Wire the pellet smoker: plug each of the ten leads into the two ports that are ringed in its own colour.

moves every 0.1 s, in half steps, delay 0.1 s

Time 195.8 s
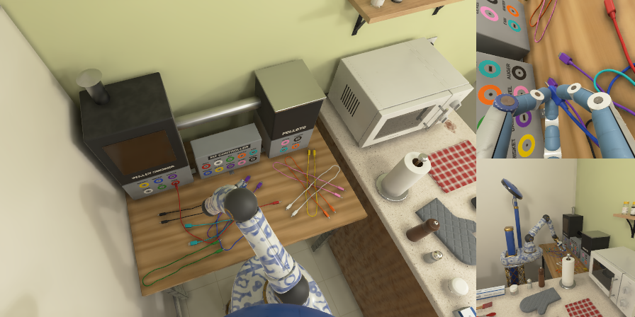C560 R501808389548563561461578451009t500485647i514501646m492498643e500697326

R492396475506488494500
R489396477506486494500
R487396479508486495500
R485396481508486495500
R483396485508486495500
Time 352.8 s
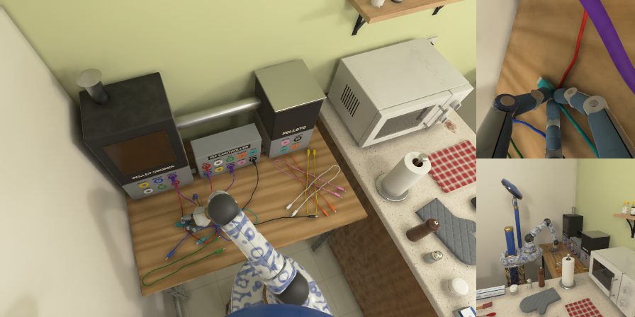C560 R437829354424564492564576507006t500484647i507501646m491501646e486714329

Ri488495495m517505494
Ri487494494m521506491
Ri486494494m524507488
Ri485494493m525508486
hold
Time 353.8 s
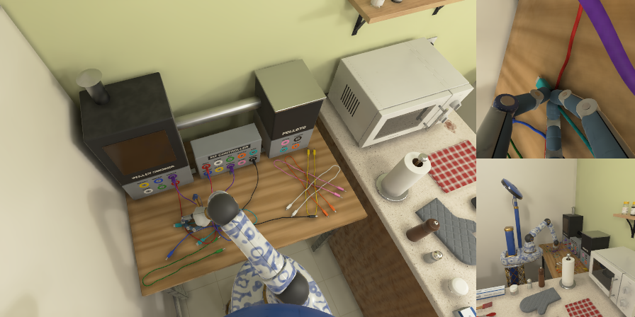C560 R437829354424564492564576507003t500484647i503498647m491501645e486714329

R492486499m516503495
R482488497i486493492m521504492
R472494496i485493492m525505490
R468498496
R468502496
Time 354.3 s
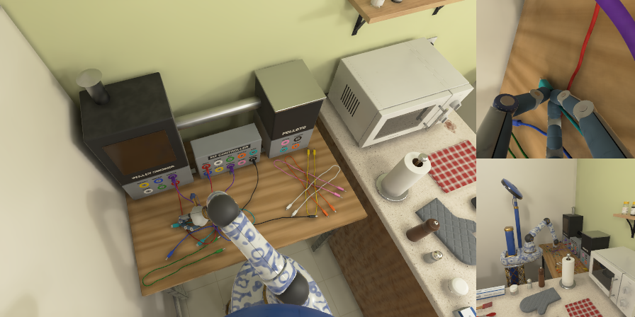C560 R433827354424564492564576507002t500484647i503497649m494504646e486712327

R470504496m499490495
R478508499t500503499m489489501
R484508499m489493503
Rm496498502
R498502498
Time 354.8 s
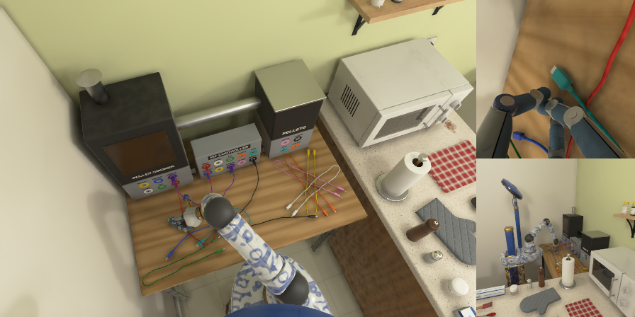C560 R427828353424564491564576507009t500484647i486489638m498503643e483714326

hold
R500500500
Rt500503500i512509506m493503502
R500498500t500498500i530520508m488506502
R500496500t500495500i530519508m488506502
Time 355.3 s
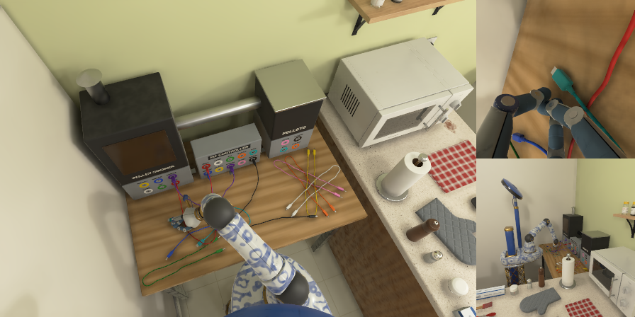C560 R426829353424564491564576507009t500485647i487491639m495504645e483714326

Ri525516507m491504501
Rm494503500
Ri507505501m495503500
Ri505504501
Ri505504501
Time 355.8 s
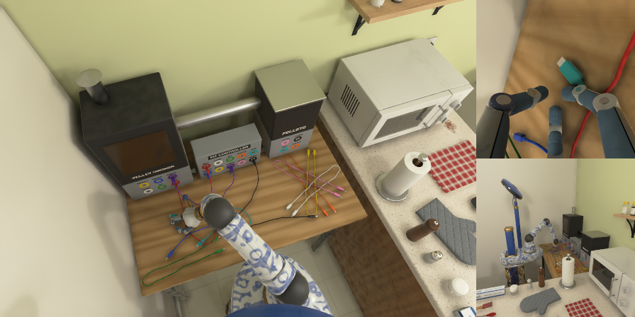C560 R426828353424564492564576507022t500480647i516508646m483509646e483714326

Ri504504501m497502501
hold
Rm498502502
R502500502500502500500i503504502
R504488504500506500500m499503502
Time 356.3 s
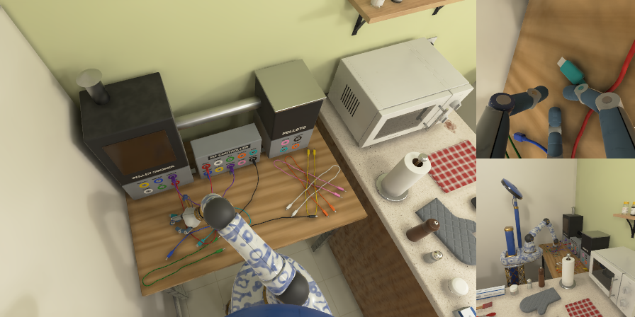C560 R426828353424564492564577507024t500480647i518509646m481510646e483714326

R508478507500512500500
R519474517500516500500m501500500
R528476528500516500500i498499499m502498499
R536484536500516500500i497497499
R538490539500514500500
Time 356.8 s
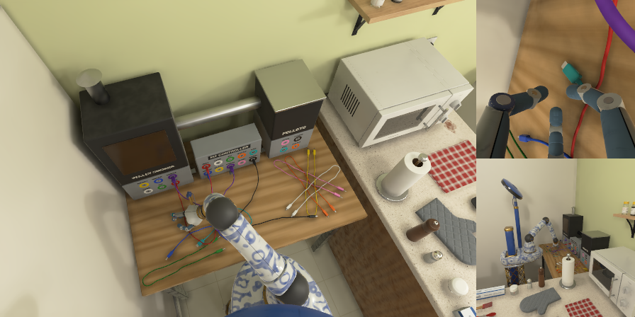C560 R430823357424564500564576501028t500480647i520513648m481511647e486709324

R524496526
R509498509
hold
hold
R488502501500502500500t500498500i502501500m499501500
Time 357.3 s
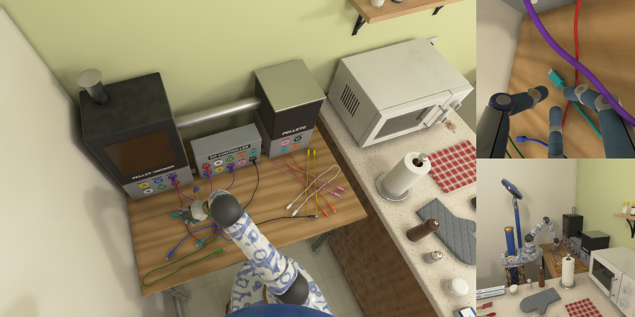C560 R435822362424564504564576497024t500480647i517510647m482510647e488708326

R476504504500504500500
R468506504500504500500
R468508504500506500500
R470510504500506500500
R476516502500506500500
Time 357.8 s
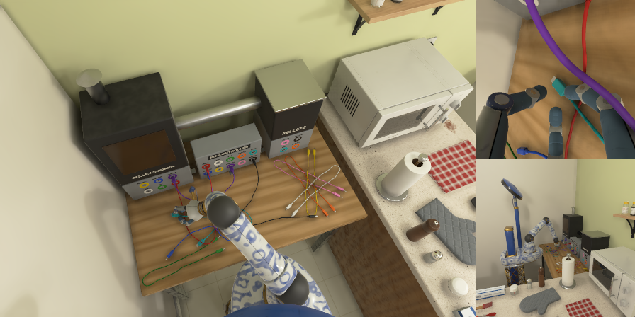C560 R429823363424564507564576494028t500478647i519511647m481511647e486710325

R482520503
R488520501
R492518501500502500500
R496514500
Ri499502500
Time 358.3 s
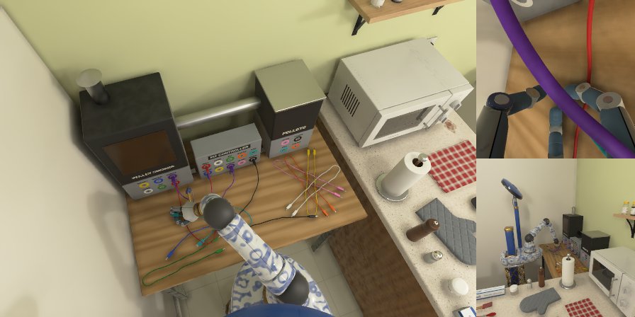C560 R425828364424564509564576492027t500478647i520510647m481510647e483714326

hold
hold
Rt500506499i481492495m520491493
Ri479492493
Rt500505500i482493494m517492494
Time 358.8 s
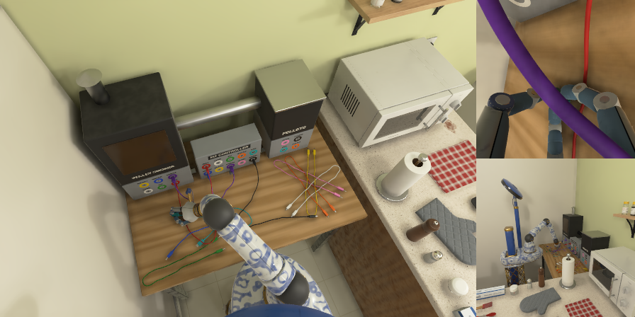C560 R425828364424565510564576492016t500481647i516504646m488505645e482714325

Ri483499494m514497495
hold
hold
hold
hold
Ri484500494
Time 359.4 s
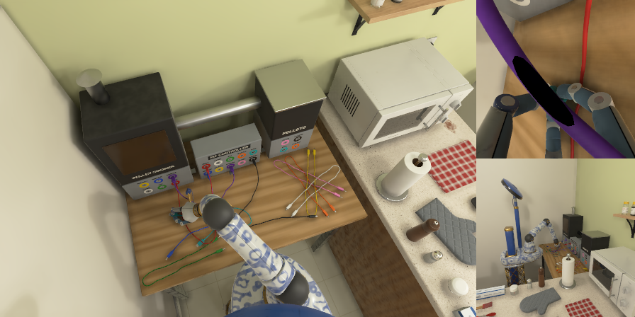C560 R424829364424565509564576492013t500485647i515502647m487503646e482715326

hold
hold
R507502490
R515502479
R522500463
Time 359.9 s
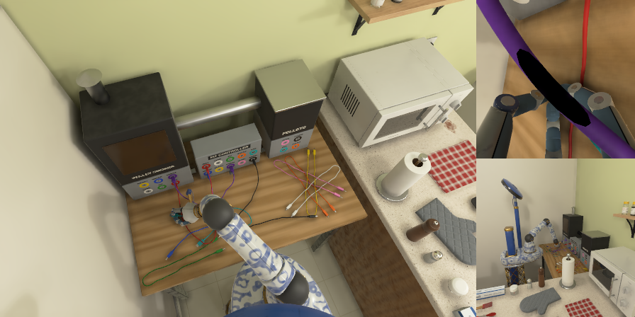C560 R425829363424565509564576492013t500485647i515502647m488503646e482715325

R529498452
R529490448
R525482450
R517480461e498478472
R510484473e492484473
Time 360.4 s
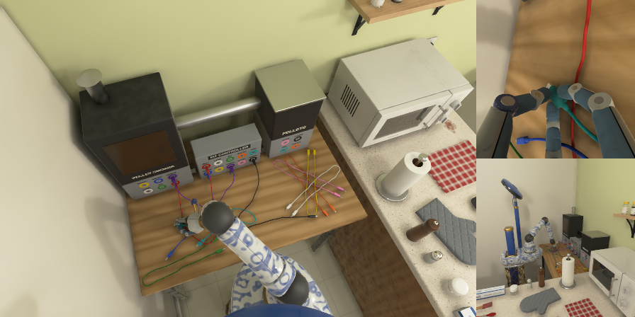C560 R432826350424564510564577492013t500485647i515503647m487503647e483709321

R505492486
R500496496
hold
hold
R502484498
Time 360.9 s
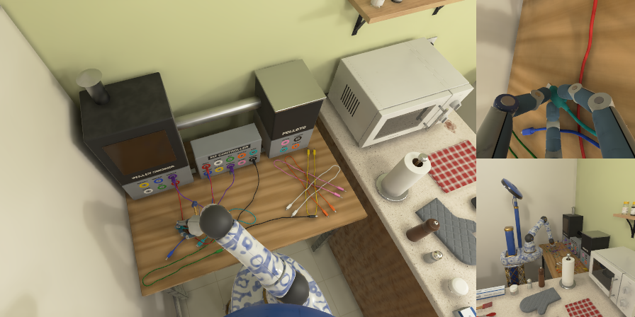C560 R433825348424564509564576492013t500485647i515503647m487503647e482707317

R502464496
R504442494
R506424494
R509408493500496504500
R512396493502494506500
